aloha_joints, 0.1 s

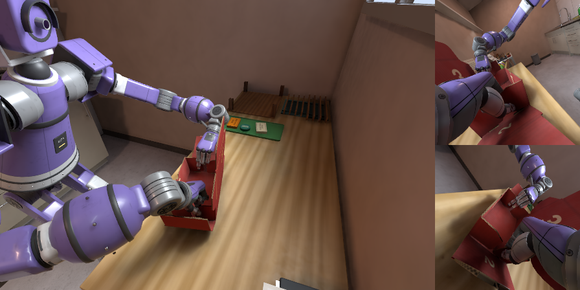R joints 91 43 -70 91 92 -56 -59, 557 -103 868, 28 1 -96, -2 100 1, 0, tips 15 40 124, 17 52 125, 6 45 63, -10 43 56. L joints 77 36 -48 72 113 -80 -74, 505 103 854, -15 -35 -92, 6 93 -36, 0, tips 20 -42 124, 16 -53 125, 6 -45 63, -10 -44 56. Torso joints 404. Base. Camera 691 -450 1372, -16 79 -59, 98 19 -2
[1.336, 0.627, -0.845, 1.252, 1.968, -1.394, -1.295, 0.00, 0.020, -0.042, 0.124, 0.016, -0.053, 0.125, 0.006, -0.045, 0.063, -0.010, -0.044, 0.056, 1.591, 0.758, -1.217, 1.582, 1.601, -0.979, -1.034, 0.00, 0.015, 0.040, 0.124, 0.017, 0.052, 0.125, 0.006, 0.045, 0.063, -0.010, 0.043, 0.056, 0.404, 0.000, 0.000, 0.000]

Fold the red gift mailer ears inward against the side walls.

[1.325, 0.605, -0.853, 1.211, 1.961, -1.394, -1.328, 0.00, 0.019, -0.070, 0.110, 0.022, -0.026, 0.110, 0.006, -0.045, 0.063, -0.010, -0.043, 0.056, 1.594, 0.752, -1.217, 1.571, 1.604, -0.984, -1.038, 0.00, 0.019, 0.069, 0.110, 0.023, 0.022, 0.109, 0.006, 0.044, 0.064, -0.010, 0.043, 0.056, 0.403, 0.000, 0.000, 0.000]
